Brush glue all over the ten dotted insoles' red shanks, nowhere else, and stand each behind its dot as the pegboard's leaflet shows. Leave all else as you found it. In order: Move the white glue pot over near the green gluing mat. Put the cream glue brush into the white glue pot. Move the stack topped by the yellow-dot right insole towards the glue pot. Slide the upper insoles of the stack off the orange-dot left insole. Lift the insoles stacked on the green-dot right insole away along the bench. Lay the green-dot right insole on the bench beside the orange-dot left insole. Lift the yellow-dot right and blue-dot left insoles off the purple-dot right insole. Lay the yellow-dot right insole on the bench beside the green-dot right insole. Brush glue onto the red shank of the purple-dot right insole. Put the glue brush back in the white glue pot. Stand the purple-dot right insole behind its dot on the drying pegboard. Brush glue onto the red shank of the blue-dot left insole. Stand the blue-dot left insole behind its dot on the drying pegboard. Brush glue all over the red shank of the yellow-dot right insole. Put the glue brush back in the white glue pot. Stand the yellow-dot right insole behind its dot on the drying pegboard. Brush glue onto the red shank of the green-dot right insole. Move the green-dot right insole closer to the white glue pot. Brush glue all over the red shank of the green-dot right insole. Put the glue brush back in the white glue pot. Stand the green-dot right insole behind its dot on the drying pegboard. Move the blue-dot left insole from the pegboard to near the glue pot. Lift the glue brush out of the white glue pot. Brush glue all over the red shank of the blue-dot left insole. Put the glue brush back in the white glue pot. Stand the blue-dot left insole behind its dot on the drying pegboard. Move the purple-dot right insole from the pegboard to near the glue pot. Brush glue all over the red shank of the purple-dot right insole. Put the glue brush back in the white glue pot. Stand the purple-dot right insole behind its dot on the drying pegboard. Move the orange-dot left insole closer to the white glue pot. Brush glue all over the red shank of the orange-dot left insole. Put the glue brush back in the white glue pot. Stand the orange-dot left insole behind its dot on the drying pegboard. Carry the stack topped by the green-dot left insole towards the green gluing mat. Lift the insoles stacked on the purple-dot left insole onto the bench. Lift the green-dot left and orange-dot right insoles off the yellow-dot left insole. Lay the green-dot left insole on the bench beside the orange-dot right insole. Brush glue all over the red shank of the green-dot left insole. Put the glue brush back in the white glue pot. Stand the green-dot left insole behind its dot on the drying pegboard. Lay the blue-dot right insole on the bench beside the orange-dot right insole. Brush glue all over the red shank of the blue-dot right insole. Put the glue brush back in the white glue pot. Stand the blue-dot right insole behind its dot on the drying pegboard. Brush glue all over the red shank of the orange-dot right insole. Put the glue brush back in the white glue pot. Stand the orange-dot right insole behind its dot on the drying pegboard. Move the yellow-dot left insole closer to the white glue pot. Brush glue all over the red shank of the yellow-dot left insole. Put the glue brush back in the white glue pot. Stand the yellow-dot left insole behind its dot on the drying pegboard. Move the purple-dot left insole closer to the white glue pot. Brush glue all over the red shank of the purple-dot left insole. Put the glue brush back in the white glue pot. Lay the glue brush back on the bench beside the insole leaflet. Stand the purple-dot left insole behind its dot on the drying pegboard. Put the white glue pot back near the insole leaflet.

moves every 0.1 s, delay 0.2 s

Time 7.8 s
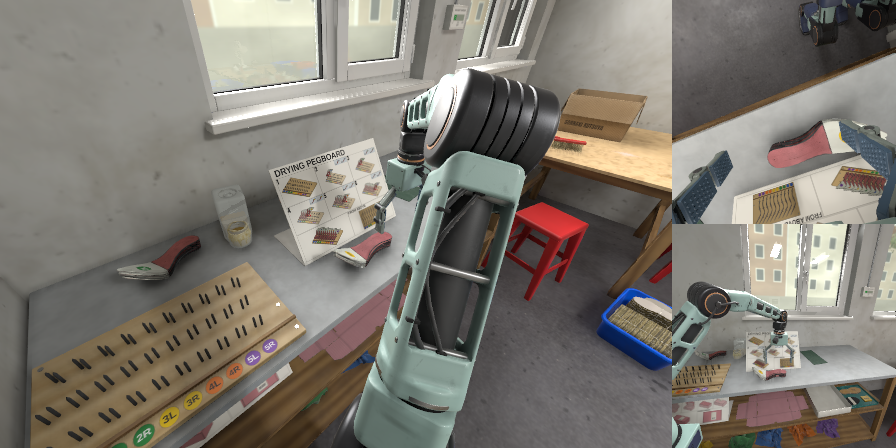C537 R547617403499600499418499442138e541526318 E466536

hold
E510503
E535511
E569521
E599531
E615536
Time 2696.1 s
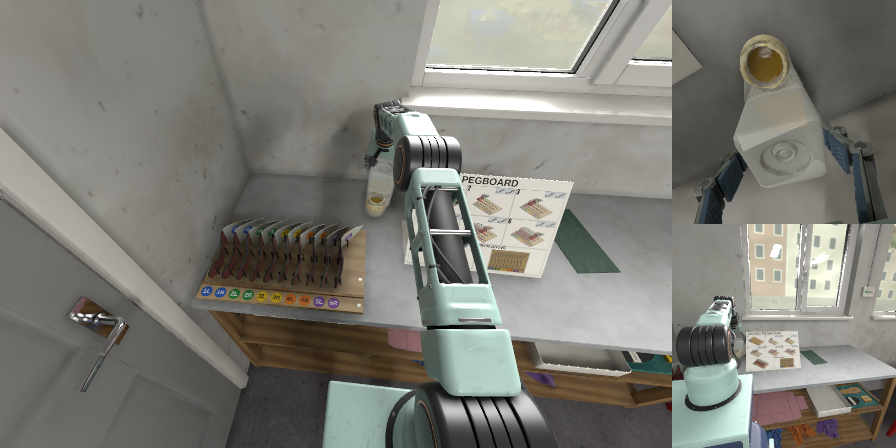C549 R546663450511594533405500530093e541573342 E506549

hold
hold
hold
hold
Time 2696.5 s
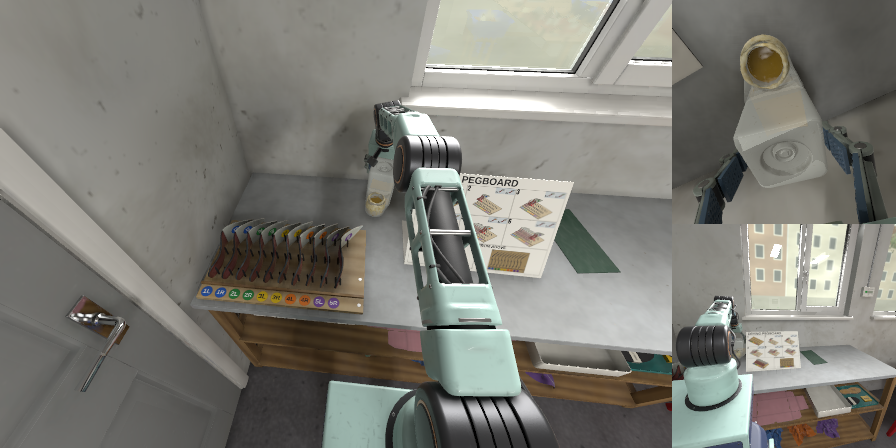C549 R546663450511594533405500530093e541573342 E506549

hold
hold
hold
hold
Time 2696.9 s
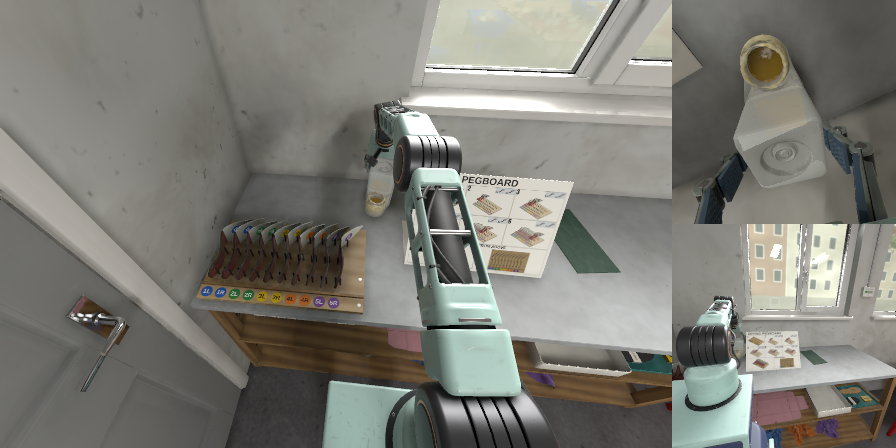C549 R546663450511594533405500530093e541573342 E506549

hold
hold
hold
hold
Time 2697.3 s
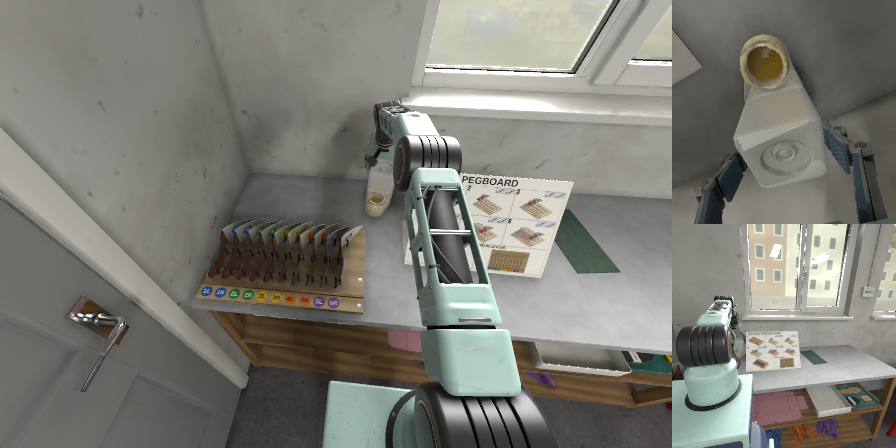C549 R546663450511594533405500530093e541573342 E506549

hold
R500500500500500500540
R500500500500500500540
R500500499500500500540
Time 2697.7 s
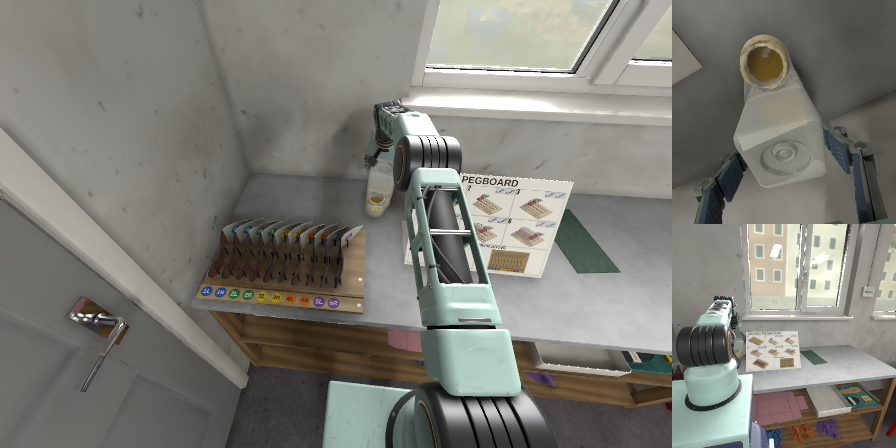C549 R546663450511594533405500530093e541573342 E506549

R500501499500500500534
hold
hold
hold
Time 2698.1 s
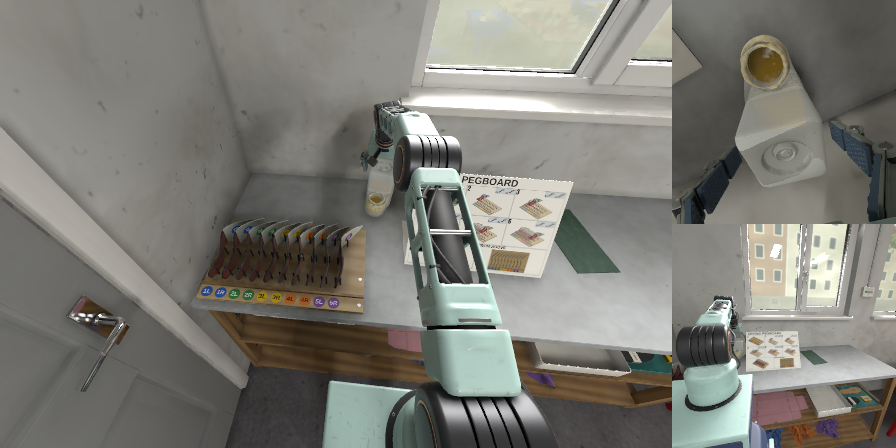C549 R546662450511594533405500530126e541573342 E506549

hold
hold
hold
R500497499
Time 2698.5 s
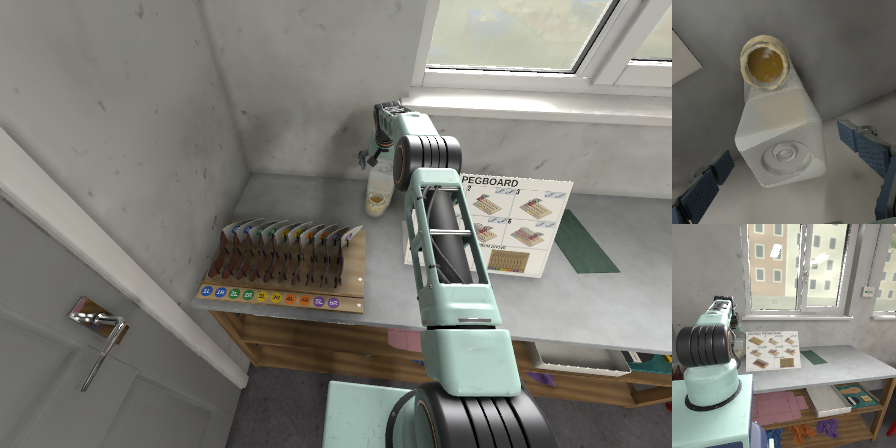C549 R546663450511594533405500530135e541573342 E506549

R499491497
R498482494
R497473490
R496465488
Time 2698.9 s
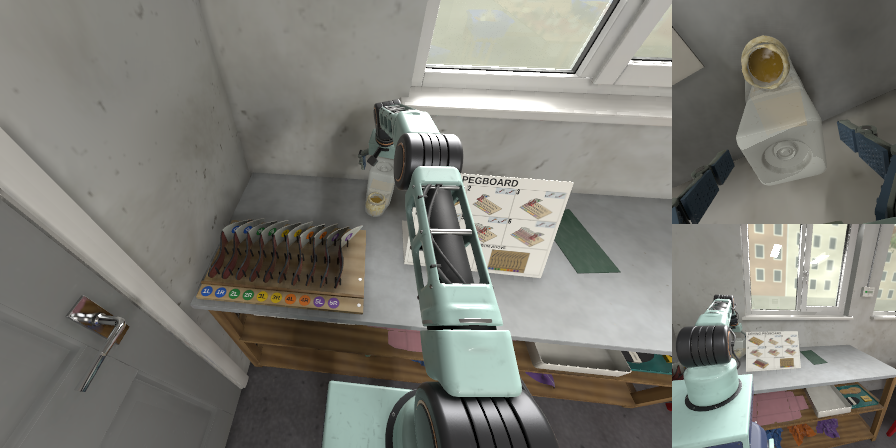C549 R546661449511594533405500530135e541571341 E506549

R497461490
R498459493
R499458496
R499460499
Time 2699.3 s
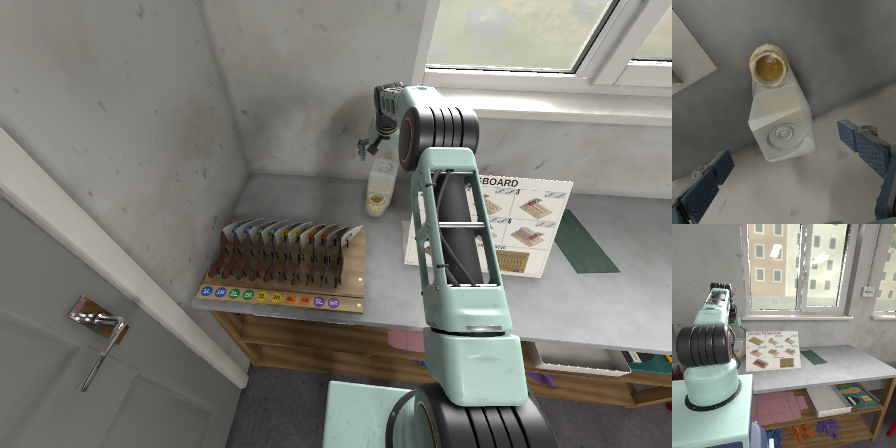C549 R544646445511594534405500530135e541558337 E506549

R500471499
R500484500
R500494500
hold
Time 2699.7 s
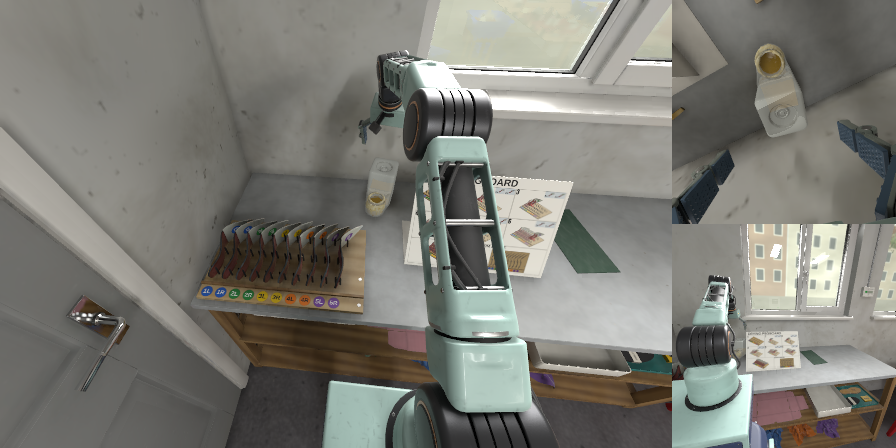C549 R544630444511594533405500530135e541552334 E506549

R500500500
hold
hold
hold
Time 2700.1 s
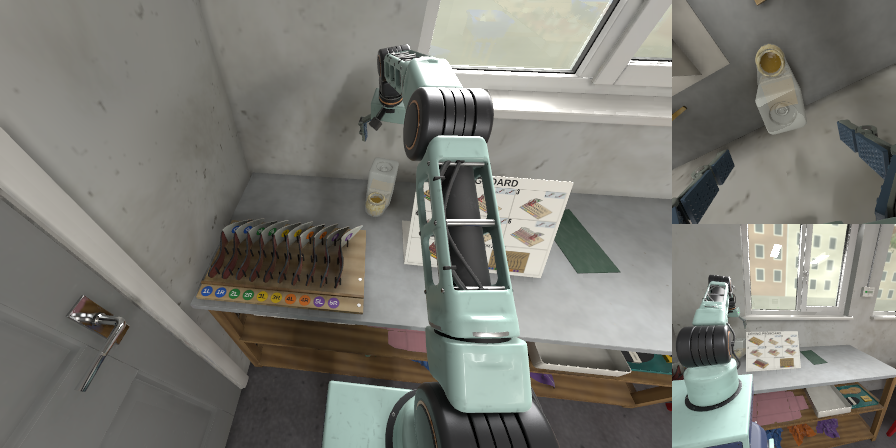C549 R544629444511594533405500530135e541552333 E506549

hold
R501501501
hold
hold
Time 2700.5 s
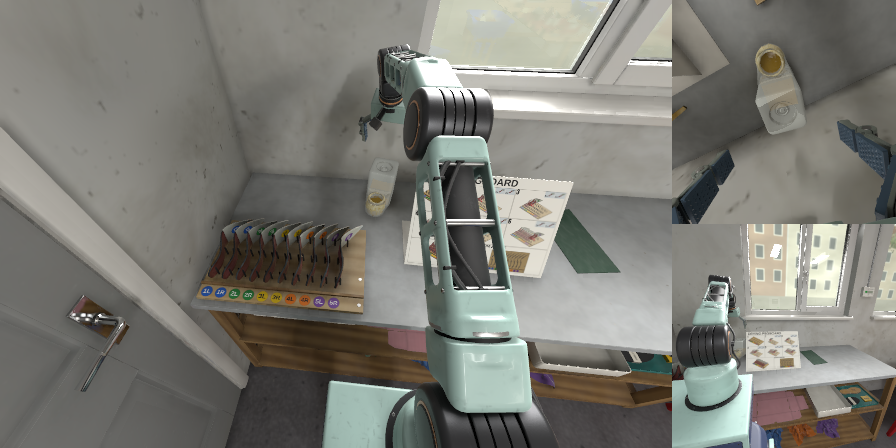C549 R544629444511594533405500530135e541552334 E506549

hold
hold
hold
hold
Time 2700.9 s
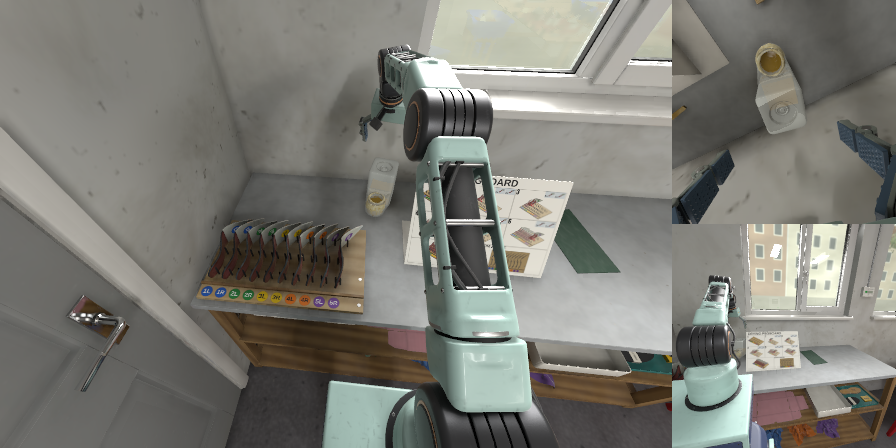C549 R544629444511594533405500530135e541552334 E506549

hold
hold
hold
hold
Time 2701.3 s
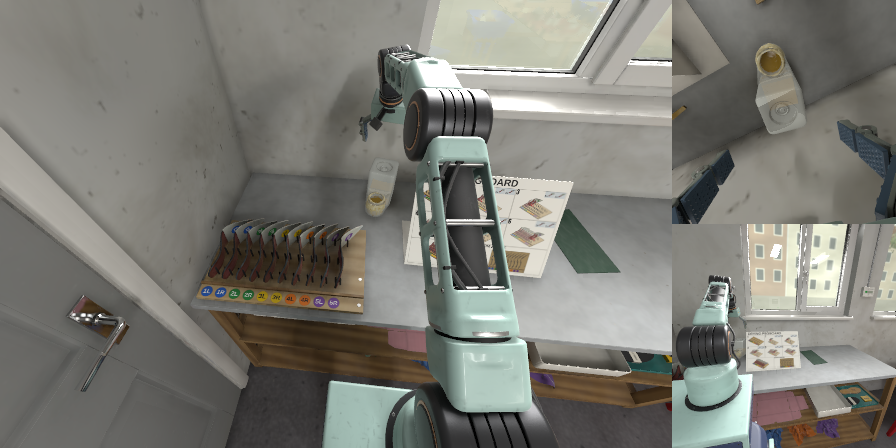C549 R544629444511594533405500530135e541552334 E506549

hold
hold
hold
hold
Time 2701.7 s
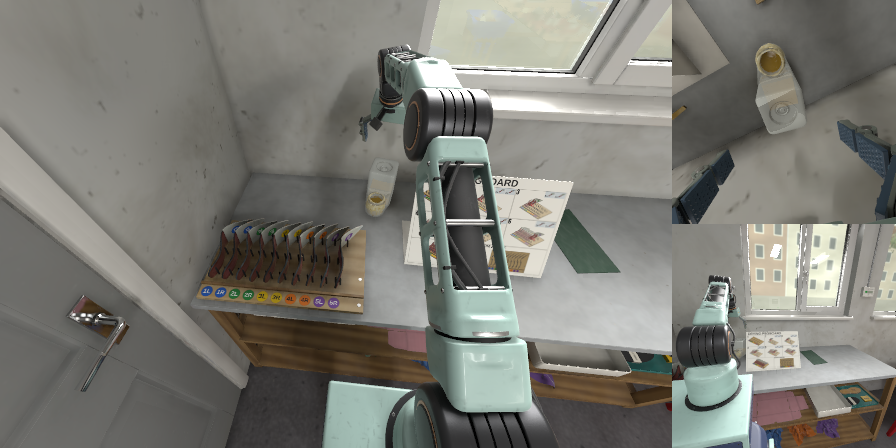C549 R544629444511594533405500530135e541552334 E506549

hold
hold
hold
hold
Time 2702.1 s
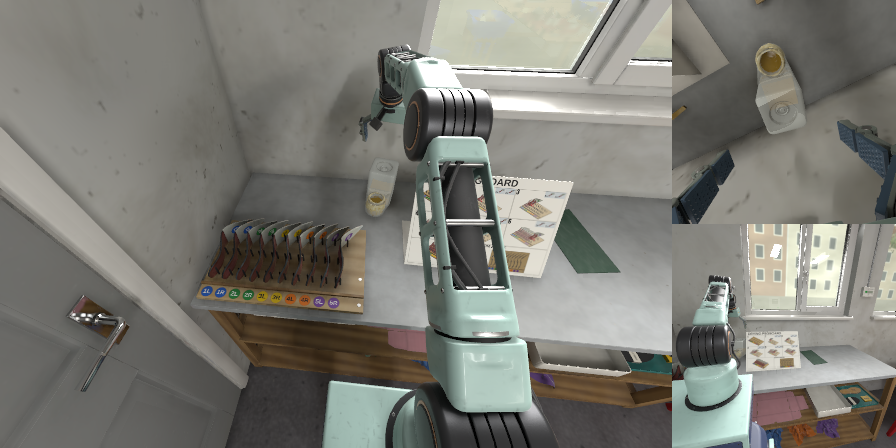C549 R544629444511594533405500530135e541552334 E506549

done
